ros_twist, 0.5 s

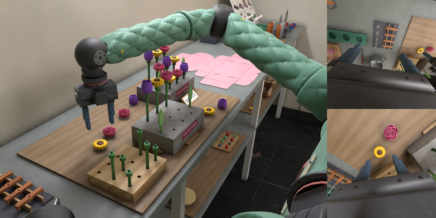R 707 88 102, -1 -1 -100, -44 -90 1, 60. L 767 418 280, 0 0 -100, 0 -100 0, 110. Camera 102 621 565, 51 -72 -47, -82 -58 0

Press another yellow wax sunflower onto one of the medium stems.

right_twist: {linear: {x: 0.002, y: 0.006, z: -0.050}, angular: {x: 0.01, y: 0.00, z: 0.01}}
right_gripper: {position: 0.060}
left_twist: {linear: {x: -0.001, y: 0.000, z: 0.000}, angular: {x: 0.00, y: 0.00, z: 0.00}}
left_gripper: {position: 0.110}
